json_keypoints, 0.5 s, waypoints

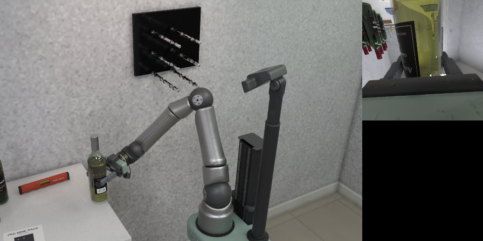R 458 -246 203, 94 32 -14, -32 95 0, 74. Base. Camera 882 1130 1179, -45 -77 -45, -87 50 2
{"arm": {"points": [345.9, -284.5, 219.9, 473.5, -290.9, 202.8, 443.1, -201.7, 202.7]}, "base": [0.0, 0.0, 0.000]}

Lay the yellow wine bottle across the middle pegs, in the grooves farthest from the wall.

{"arm": {"points": [345.3, -284.4, 221.4, 469.8, -281.5, 204.5, 445.7, -210.8, 204.5]}, "base": [-0.4, 30.5, -0.083]}
